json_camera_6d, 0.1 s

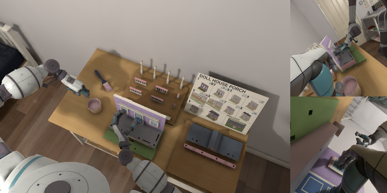R -98 120 1393, 49 -78 39, -87 -44 22, 71, tips 22 12 153, 34 105 154, 9 103 154. L -379 -5 1421, 24 52 82, -89 -21 40, 19, tips 24 -30 133, 26 -86 135, 9 -54 93. Base. Camera 1441, 0 -45 -89
{"right": {"position": [-0.098, 0.120, 1.393], "rotation": [0.002, 0.452, 0.892, -0.870, -0.439, 0.225], "gripper": 0.071, "thumb": [0.022, 0.012, 0.153], "index": [0.034, 0.105, 0.154], "middle": [0.009, 0.103, 0.154]}, "left": {"position": [-0.379, -0.005, 1.421], "rotation": [-0.375, 0.830, -0.414, -0.895, -0.207, 0.395], "gripper": 0.019, "thumb": [0.024, -0.030, 0.133], "index": [0.026, -0.086, 0.135], "middle": [0.009, -0.054, 0.093]}, "base": [0.000, 0.000, 0.000]}

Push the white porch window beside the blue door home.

{"right": {"position": [-0.096, 0.119, 1.394], "rotation": [0.004, 0.450, 0.893, -0.866, -0.445, 0.229], "gripper": 0.070, "thumb": [0.022, 0.012, 0.153], "index": [0.033, 0.102, 0.154], "middle": [0.009, 0.104, 0.154]}, "left": {"position": [-0.379, -0.005, 1.421], "rotation": [-0.375, 0.829, -0.415, -0.895, -0.207, 0.395], "gripper": 0.020, "thumb": [0.024, -0.030, 0.133], "index": [0.025, -0.086, 0.135], "middle": [0.009, -0.054, 0.093]}, "base": [0.000, 0.000, -0.001]}
